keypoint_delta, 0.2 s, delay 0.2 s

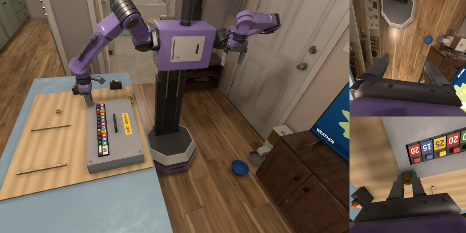R -407 651 821, 0 100 0, 25 0 -97, 24. L 351 428 966, 0 100 0, 95 0 31, 94. Base. Camera 1562, 6 66 75, 100 -9 0

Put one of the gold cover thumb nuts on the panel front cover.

R499501500526500472473500530 L499499500499501500499501500
